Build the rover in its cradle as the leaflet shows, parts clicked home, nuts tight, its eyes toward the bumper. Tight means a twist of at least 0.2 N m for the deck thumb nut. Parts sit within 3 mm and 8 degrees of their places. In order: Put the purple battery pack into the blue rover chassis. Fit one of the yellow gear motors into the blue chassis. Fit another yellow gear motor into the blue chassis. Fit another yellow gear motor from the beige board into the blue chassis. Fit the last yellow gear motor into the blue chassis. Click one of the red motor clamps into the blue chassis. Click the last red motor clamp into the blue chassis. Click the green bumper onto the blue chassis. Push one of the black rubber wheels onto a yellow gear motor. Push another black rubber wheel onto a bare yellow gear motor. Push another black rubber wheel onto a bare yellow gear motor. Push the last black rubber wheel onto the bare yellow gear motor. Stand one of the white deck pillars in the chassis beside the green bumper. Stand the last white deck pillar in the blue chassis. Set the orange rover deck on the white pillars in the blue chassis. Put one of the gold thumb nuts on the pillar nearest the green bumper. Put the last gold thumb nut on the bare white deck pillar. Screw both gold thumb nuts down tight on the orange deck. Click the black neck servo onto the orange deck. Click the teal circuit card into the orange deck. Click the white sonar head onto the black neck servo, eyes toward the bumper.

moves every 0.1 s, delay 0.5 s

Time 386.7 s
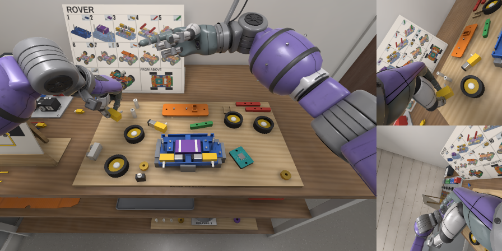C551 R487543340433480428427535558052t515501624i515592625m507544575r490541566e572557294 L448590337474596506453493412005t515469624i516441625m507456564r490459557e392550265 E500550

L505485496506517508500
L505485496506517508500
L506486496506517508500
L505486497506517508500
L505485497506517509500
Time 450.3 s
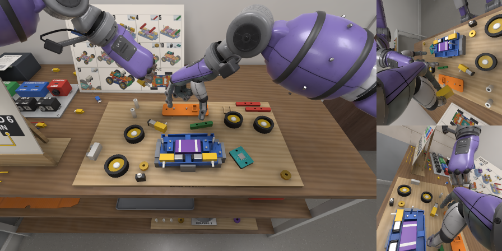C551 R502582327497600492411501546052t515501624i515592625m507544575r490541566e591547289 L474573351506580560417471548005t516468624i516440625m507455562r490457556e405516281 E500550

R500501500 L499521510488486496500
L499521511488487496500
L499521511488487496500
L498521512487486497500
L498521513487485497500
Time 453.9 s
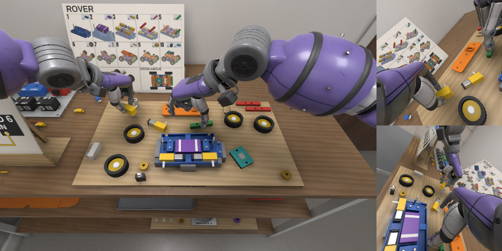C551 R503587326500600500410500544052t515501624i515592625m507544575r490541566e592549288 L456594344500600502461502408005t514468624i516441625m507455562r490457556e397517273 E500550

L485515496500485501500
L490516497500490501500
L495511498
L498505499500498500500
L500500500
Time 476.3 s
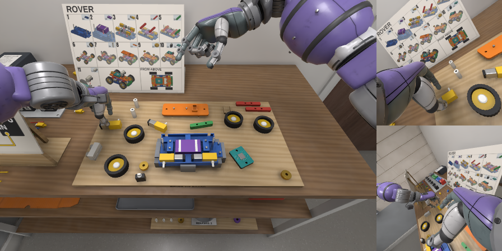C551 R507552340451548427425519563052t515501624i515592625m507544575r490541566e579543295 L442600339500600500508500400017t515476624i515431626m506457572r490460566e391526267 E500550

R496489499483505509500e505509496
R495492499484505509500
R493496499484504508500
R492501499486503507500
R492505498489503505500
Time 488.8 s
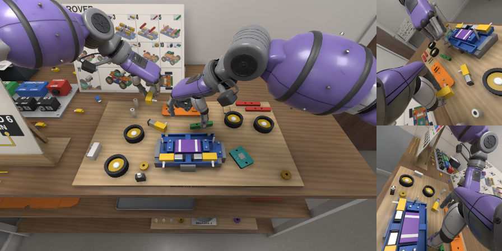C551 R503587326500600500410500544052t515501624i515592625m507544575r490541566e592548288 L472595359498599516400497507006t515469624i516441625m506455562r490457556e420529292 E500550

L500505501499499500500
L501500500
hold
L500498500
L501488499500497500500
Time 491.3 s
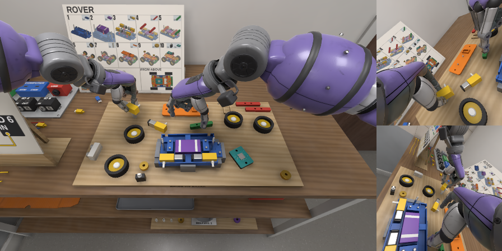C550 R503587326500600500410500544052t515501624i515592625m507544575r490541566e593548288 L457594344499600501457501410006t515469624i516441625m506455562r490457556e397517273 E500550

L480513495500481500500
L485515496500486501500
L490517497500490501500
L496511499500495500500
L499504500500498500500
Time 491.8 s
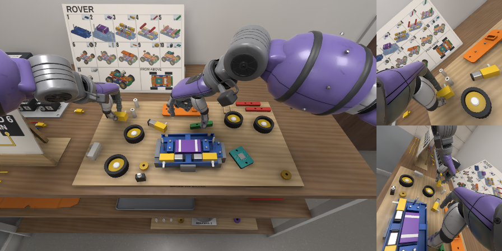C551 R503587326500600500410500544052t515501624i515592625m507544575r490541566e592548288 L447599341499600501489501401006t515469624i516441625m506455562r490457556e393523269 E500550

L500500500
hold
hold
hold
hold
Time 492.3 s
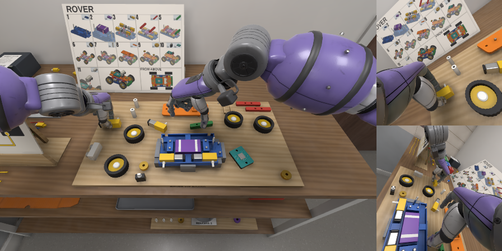C551 R503587326500600500410500544052t515501624i515592625m507544575r490541566e592548288 L441606340499600501509501400006t515469624i516441625m506455562r490457556e392527269 E500550

L500502500
L500503499
L501504499499501500500
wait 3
R500494502495502502500 Lt502486496i502514495
R500488505489503505500 Lt500501500i500501500
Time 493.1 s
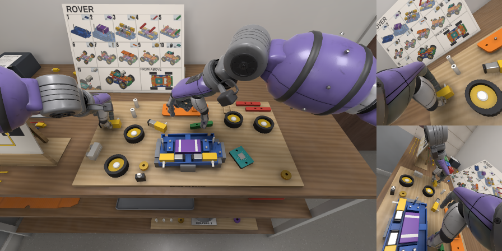C551 R503587326500600500410500544052t515501624i515592625m507544575r490541566e592548288 L441606340498600500509501400006t515469624i516441625m506455562r490457556e392528269 E500550

R500484507486504507500 Li500499500
R500483508484505507500 Lt500501500i500498500
R500482508483505507500 Lt500501500i500498500
R500481508483505508500 L499499500t500502500i500498500
R501481507483505508500 L500498500t500506500i499493500m500501504r500502504e500495500
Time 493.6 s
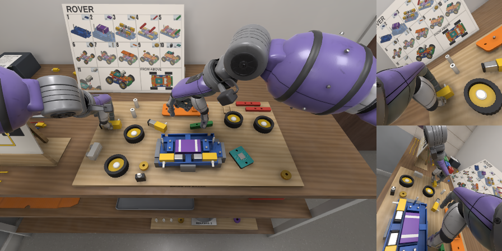C550 R503586326499600497411500545052t515501624i515592625m507544575r490541566e592548288 L441607339498600500508500400006t515469624i516441625m506455562r490457556e392528269 E500550

R501482506483505508500 L500496500t500504500r500501505
R500482506483505508500 L501494500t500502500m500501508r500501506
R500483506483505507500 L500492499i500499500m500500505r500501506
R500483505483505507500 L500489499500501499500m500500503r500501505
R501483505483505507500e494496504 L500489499i500500499m500500502r500501504
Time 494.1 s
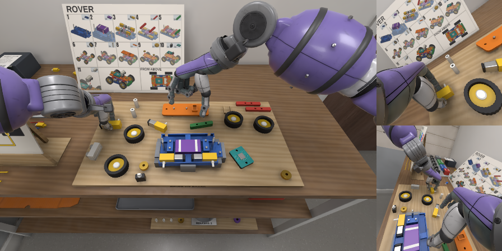C551 R502577329485594470414503551052t515501624i515592625m507544575r490541566e589547290 L441607339498600500508500400010t515472624i516438626m506455562r490457556e392528269 E500550

R500484505483505508500 L500490500m500500502
R501483506484505508500 L500492500i500499500m500500502
R501484505483505508500 L500496500500500499500m500500502
R500483505483505507500 Lm500500502
R500484505483505507500 Lm500500502
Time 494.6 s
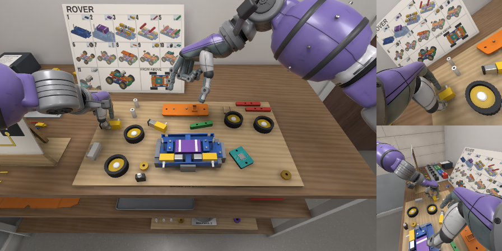C551 R502566331468576443419509558052t515501624i515592625m507544575r490541566e585546292 L442603339499600500507500400017t515475624i515431626m506456570r490459565e391525268 E500550

R500483505483505508500
R500484504483505508500
R500484503483505508500
R500484503483505507500
R500484504483505507500
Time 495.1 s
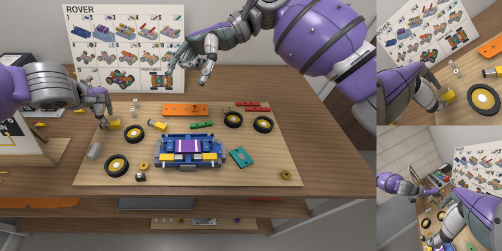C550 R501556333453550427423517561052t515501624i515592625m507544575r490541566e582547294 L442600339500600500507500400017t515475624i515430626m507457573r490460566e391525267 E500550

R500484504483505508500
R500485504483505508500
R500488505483505508500e502505498
R499492506484505508500
R499499507486504506500
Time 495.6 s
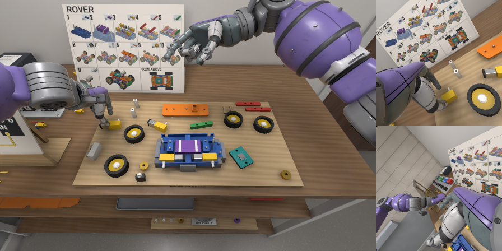C551 R501546335441519421425525562052t515501624i515592625m507544575r490541566e580549294 L442600339500600500507500400017t515475624i515430626m507457574r490460566e391525267 E500550

R498504507489503505500 L500500500
R499504505494502503500
hold
R500500500
hold
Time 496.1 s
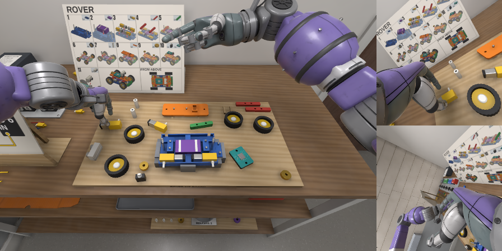C550 R500539338434488426427533560052t515501624i515592625m507544575r490541566e580553292 L442600339500600500507500400017t515475624i515430626m507457574r490460566e391525267 E500550

L500501500
L500507500
L500514500t500498500i500503500
L500517500t500496500i500506500
L500515500
L500509500t500496500i500506500
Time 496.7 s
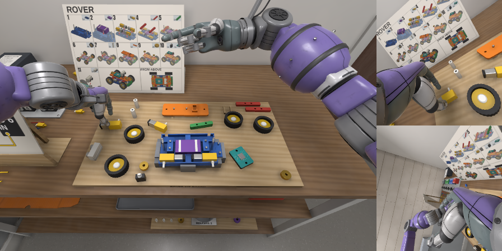C550 R500540340433480428427535559052t515501624i515592625m507544575r490541566e580555292 L442600339500600500507500400017t515475624i515430626m507457574r490460566e391525267 E500550

Lt500497500i501506500
L500501500t500497500i501506500
Lt500497500
Lt500491498i501510497m500500499r500500499
Lt502481494i503520492m500500497r500500497
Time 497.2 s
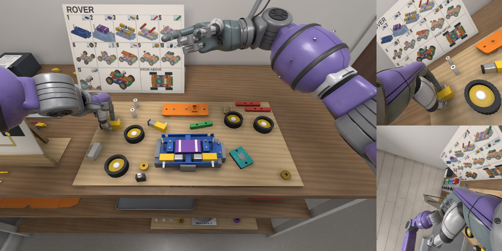C551 R500540340433480428427535559052t515501624i515592625m507544575r490541566e580555292 L442607339500600500507500400011t515472624i515435626m507457574r490460566e392528268 E500550

R497500500 L500499499t503473489i505528487
R485502502 L501490499500503502500i505526487m500500497r500500497
R473503504 L503480499500507504500t503472489i505528487m500500497r500500497e499487498
R469505501 L505479499500512506500m500500497e501485500
R475506497 L508483498499516507500m500500497r500500497
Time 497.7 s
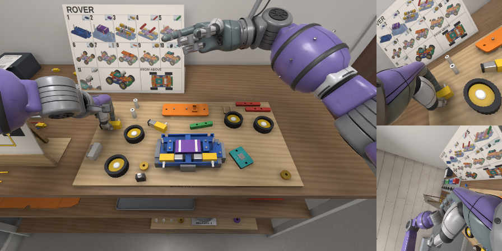C551 R500540340433480428427535559052t515501624i515592625m507544575r490541566e580555292 L442607339500600500507500400006t515469624i516440626m507456573r490460565e392528268 E500550

R486505497 L509485497499517508500
L509485497499518508500t504472489m500500497r500499497e500498500
L508486497499518508500
L508486497499518508500
L509486497500518509500m500499497r500499498
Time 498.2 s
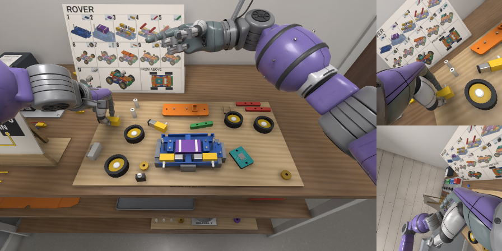C551 R489542340433480428427535558052t515501624i515592625m507544575r490541566e573556294 L444600338493600500492500400005t515468624i517441626m507456568r490460560e392523268 E500550

L509485497500518509500
L508486497501518508500
L507485497503518508500
L506485496504517509500e500489497
L506485496505517509500
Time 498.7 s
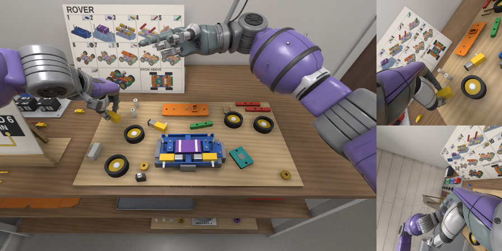C551 R487543340433480428427535559052t515501624i515592625m507544575r490541566e572556294 L447593337479598503463495407005t515468624i517441626m507456565r490459558e392521268 E500550

L507485496506517508500t505472489r500499500e497499495
L506485496506517508500e494503493
L505486496506517508500
L505485497506517508500
L505485497506517508500
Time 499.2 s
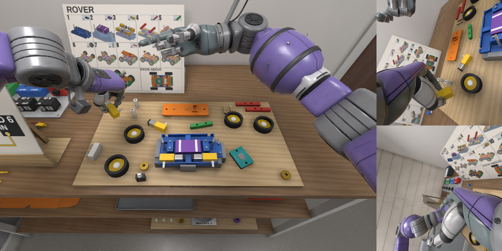C551 R487543340433480428427535559052t515501624i515592625m507544575r490541566e572556294 L451584336466592518435491425005t515468624i517441626m507455563r490458556e393515267 E500550

L505486496506516508500
L505486496506516508500e496501494
L505486496506517508500e495502493
L504486497506517509500t506472488i504527487
L504486497506517508500
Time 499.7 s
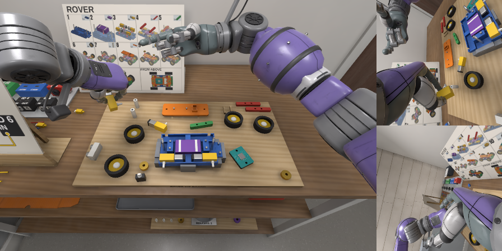C551 R487542340433480428427535559052t515501624i515592625m507544575r490541566e572556294 L453577335462584538418488445005t515468624i517441626m507455563r490457556e391515264 E500550

L505486496506517508500
L504486497506516508500e496503494
L502492498503510505500t501473489e498504497
Le499503499
L500499501
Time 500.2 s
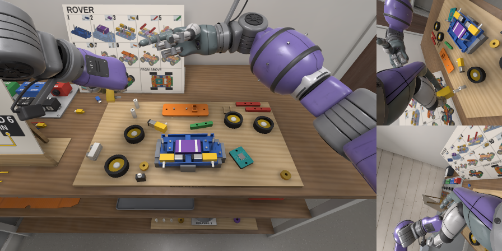C551 R487543340433480428427535559052t515501624i515592625m507544575r490541566e572556294 L456568334466572560406478472005t518468624i516441625m507455563r490457556e388514260 E500550

hold
L500499500501501501500t499473489
L502494498503507503500
L503489497505513506500
L504486497506516508500
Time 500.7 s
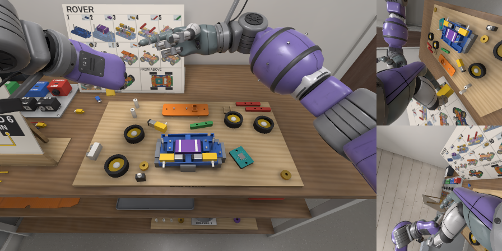C551 R487543340433480428427535559052t515501624i515592625m507544575r490541566e572556294 L457564333470567568405472486005t520468624i516441625m507455563r490457556e387515258 E500550

L504486497506517509500
L504485497506517509500t498473489
L503486497506517508500e498502495
L503485498506517508500e496505495
L503486498506517508500e498501496
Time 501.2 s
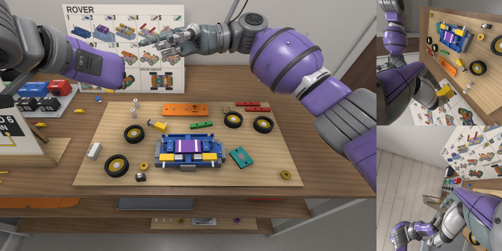C550 R487543340433480428427535559052t515501624i515592625m507544575r490541566e572556294 L458560333477560576406466498005t519468624i516441626m507455563r490457556e387515257 E500550

L503486498506517508500
L504486498506517509500
L503485498506517509500e499502499
L503485498506517508500e499505500
L503485498506517508500e499503500
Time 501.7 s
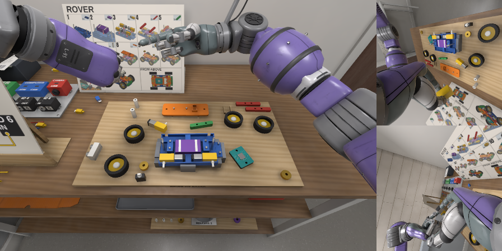C551 R487542340433480428427535559052t515501624i515592625m507544575r490541566e572556294 L461552332494549587416451522005t515468624i516440626m507455563r490457556e385515254 E500550

L503485498506517508500e501496500
L503486499506517508500
L503486499507517508500
L504487499507517509500
L504488499507517508500
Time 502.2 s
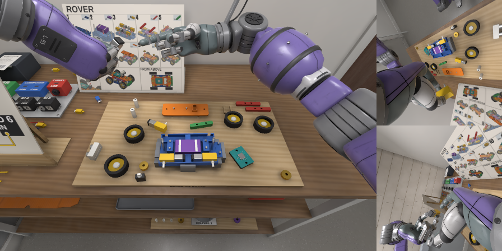C551 R487542340433480428427535559052t515501624i515592625m507544575r490541566e572556294 L464544330515539591434436539005t515468624i516440626m507455563r490457556e385515253 E500550

L506493498507517507500
L507497498509517506500t504473489i506528487
L508502497510516506500
L509506497510516505500
L510508497510516504500
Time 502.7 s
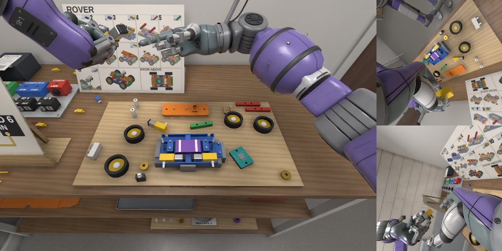C551 R487543340433480428427535559052t515501624i515592625m507544575r490541566e572556294 L466537330537533587458423547005t514468624i516440626m507455563r490457556e386514254 E500550

L511509498510515503500
L513508505507511502500
L515507511504506502500e508495514
R500500500 L511504510
hold
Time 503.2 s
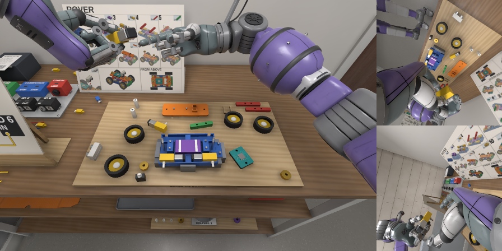C550 R487543340433480428427535559052t515501624i515592625m507544575r490541566e572556294 L471537328557525578478413543005t515468624i516440626m507455563r490457556e385515255 E500550

hold
hold
R504496497505498498500
R508493495510496495500
R509494494514496493500
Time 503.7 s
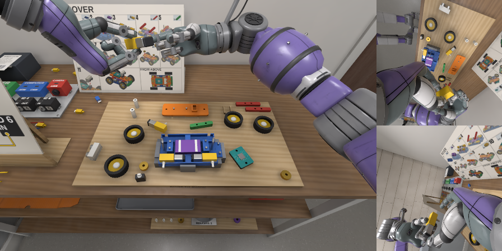C551 R487542340433480428427535559052t515501624i515592625m507544575r490541566e572556294 L477540331566520572487408538005t515468624i516440626m507455563r490457556e387515259 E500550

R508499494517495492500
R507506494518495492500
R505511495517495493500 L500500501499500500500
R504514495517495492500 L500496506496496499500
R503514496517495492500 L499491511492491497500
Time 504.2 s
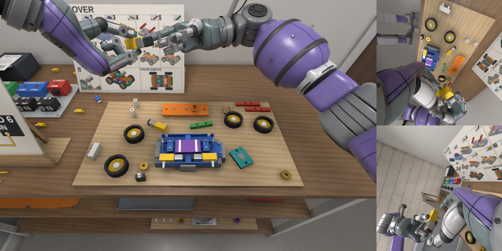C551 R490541338435493424426532560052t515501624i515592625m507544575r490541566e574552295 L477540331566520572486408538005t515468624i516440626m507455563r490457556e388515259 E500550

R504515496517495492500 L499491514489488497500
R504517496517495492500 L499495515487486497500
R504516496518495492500 L499503514487486496500
R503516496518494492500 L499510511487486496500
R503515495517495493500 L500516509487486496500
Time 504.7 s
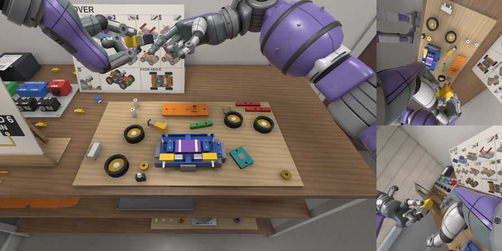C551 R493548335444526422425523562052t515501624i515592625m507544575r490541566e575548296 L477539333562523575482411542005t515468624i516440626m507455563r490457556e389514261 E500550

R503516494517495493500 L500519508487485496500e508496509
R504517494517495492500 L501521507487485496500
R503516495517495492500e509494498 L500521507487486496500
R503516495517495492500 L500521508487486496500
R503517494517495492500 L500522508487486497500
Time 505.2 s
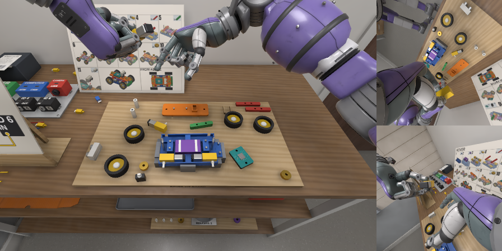C551 R495557333456557430422514561052t515501624i515592625m507544575r490541566e578547295 L475542340545538581465424555005t515468624i516440626m507455563r490457556e393511267 E500550

R503517494517495492500 L500521508487486497500
R503517494518495492500 L500521508487486496500
R503516494517495493500 L500521508487486496500
R504516493517495493500 L500521508487486496500e510502511
R505517493517495492500 L500521508487486496500
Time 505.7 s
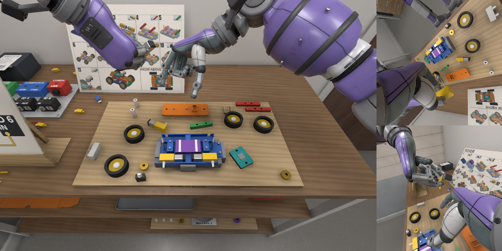C551 R497566331470579446418508557052t515501624i515592625m507544575r490541566e582545294 L475552343529553580447440559005t515468624i516440626m507455563r490457556e396511271 E500550

R505517493517495492500 L500521509488486497500
R504518492517495492500 L499522509487486497500
R504517492516495493500 L499521509487486496500
R504518494512496495500 L500521509487487496500
R503518496508498497500 L500521509488487496500e511508511
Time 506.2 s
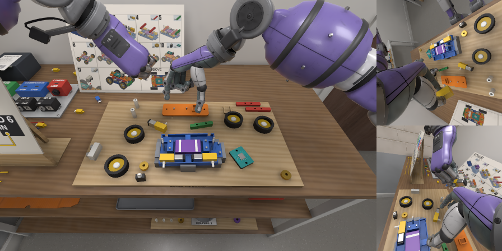C551 R500576329488596475414502550052t515501624i515592625m507544575r490541566e588546291 L474565348513571569426460555005t515468624i516440626m507455563r490457556e402513278 E500550

R501513498504499498500 L499522509487486496500e512508511
L499521509487486496500e512508511
Re501498501 L499522510487486496500
L499521510488486497500
L499522510487486497500
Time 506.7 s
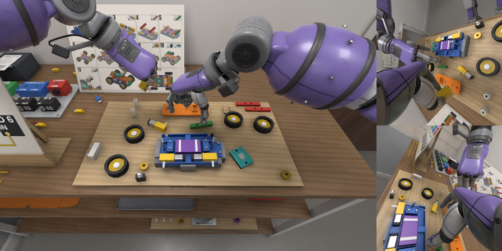C551 R503586326499600499410500544052t515501624i515592625m507544575r490541566e592548288 L474577352503586552412477542005t515468624i516440626m507455563r490457556e408518284 E500550

L499521511487486496500
L498520512488486496500
L498521512488486497500
L498521513487486497500
L498521513488487496500
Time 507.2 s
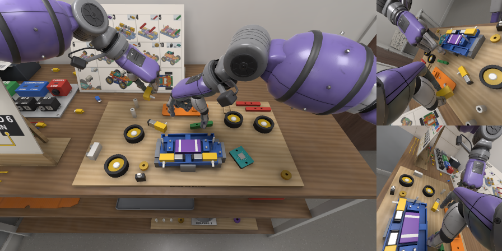C550 R503587326500600500410500544052t515501624i515592625m507544575r490541566e593547288 L473589356498595530403491522005t515468624i516440626m507455563r490457556e414524289 E500550

L498521510491489497500
L499520506494493498500
L500513503
L500505501500499500500
L500500500
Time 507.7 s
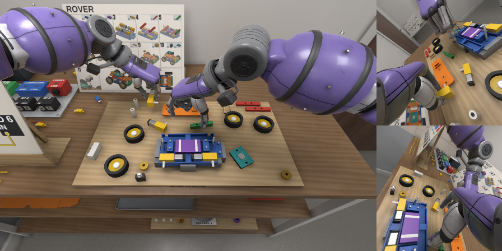C551 R503587326500600500410500544052t515501624i515592625m507544575r490541566e593547288 L472600362500600506400501498005t515468624i516440626m507455563r490457556e424534295 E500550

hold
hold
L502489499500497500500
L504478496499492500500
L507475493500486500500
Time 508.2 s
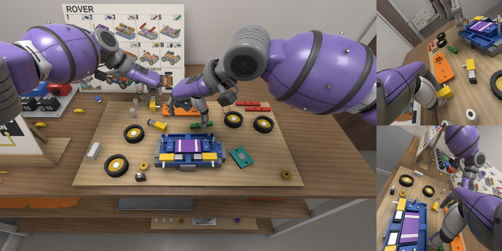C551 R503587326500600500410500544052t515501624i515592625m507544575r490541566e593547288 L472606363502600501400502491005t515468624i516440626m507455563r490457556e428539296 E500550

L508480490500483500500
L506484488500481500500e477472487
L502486487500480500500e480469487
L495489487500480499500
L489493486500480499500
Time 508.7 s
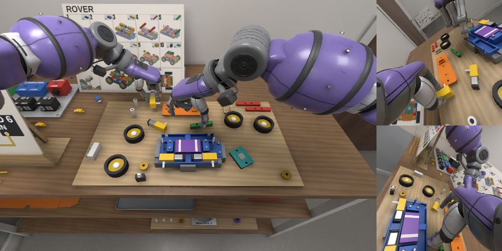C551 R503587326500600500410500544052t515501624i515592625m507544575r490541566e593547288 L473599361502600501402502480005t515468624i516440626m507455563r490457556e422533294 E500550

L484495486500480499500e483476484
L482497485499480500500e483481483
L480498485499480500500e484484483
L481499485500480500500e486486484
L481500486500480500500e486489484
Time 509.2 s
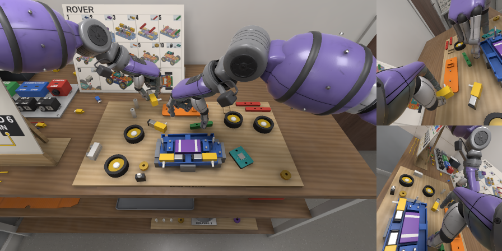C551 R503587326500600500410500544052t515501624i515592625m507544575r490541566e593548288 L473592355501600502415502447005t515468624i516440626m507455563r490457556e411519286 E500550

L481502487499480500500e484501485
L480505490499480500500e481514485
R500500500 L480507492500479500500e479525485
L480510494501479500500e481527486
L479511494501479500500e486523489
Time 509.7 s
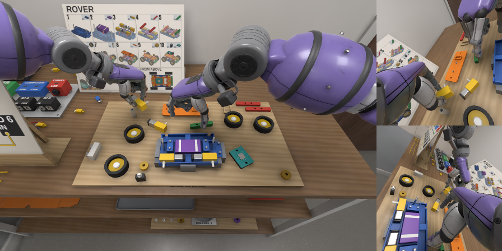C550 R503587326500600500410500544052t515501624i515592625m507544575r490541566e593548288 L463592347501600502439502421005t515468624i516440626m507455563r490457556e403510278 E500550

L480513494500480500500e491515492
L480513495500480500500
L479514495500480500500
L480513495500481500500
L485515495500485500500
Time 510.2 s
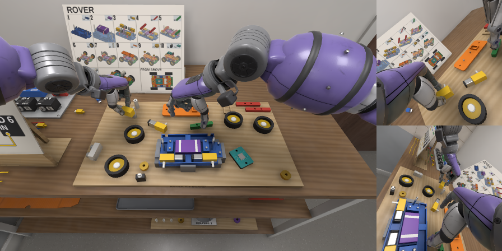C551 R503587326500600500410500544052t515501624i515592625m507544575r490541566e593548288 L453596343501600502471502404005t515468624i516440626m507455563r490457556e394521270 E500550

L491516497500490501500
L495511499
L498504500
L500501499500500500500
hold
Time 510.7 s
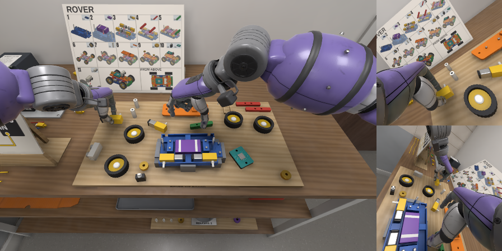C550 R503587326500600500410500544052t515501624i515592625m507544575r490541566e593548288 L443603340500600502504502400005t515468624i516440626m507455563r490457556e391526267 E500550

hold
hold
L500501500
L500503500499500500500
L501504500
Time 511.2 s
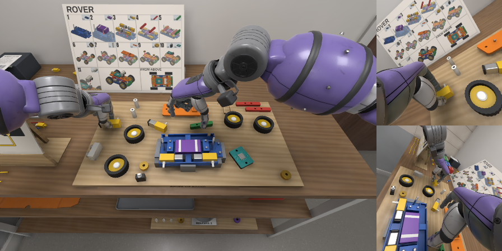C551 R503587326500600500410500544052t515501624i515592625m507544575r490541566e593548288 L442606339500600502509502400005t515468624i516440626m507455563r490457556e391528268 E500550

L501503500499500500500
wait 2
L500500500
hold
R500499500499500500500 Lt503479493i504522492
R500494503495501502500 Lt501493498i501508498
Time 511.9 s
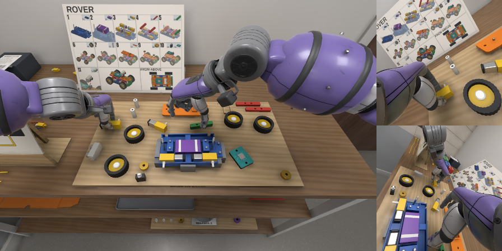C551 R503587326500600500410500544052t515501624i515592625m507544575r490541566e593548288 L442607339500600501509501400005t515468624i516440626m507455563r490457556e392528268 E500550

R500488505490503505500 Lt500501500i500499500
R500484507486505507500 L500500500t500501500
R500483507484505507500 Lt500501500i500499500
R500482508483505507500 Lt500502500i500498500
R500482508483505508500 L499499500t500505499i499494499m500500502r500501501
R501482507483505508500 L500498500t500506500i499493499r500501505
R501482506483505508500 L500496500t500504500i500495499m500501507r500501505
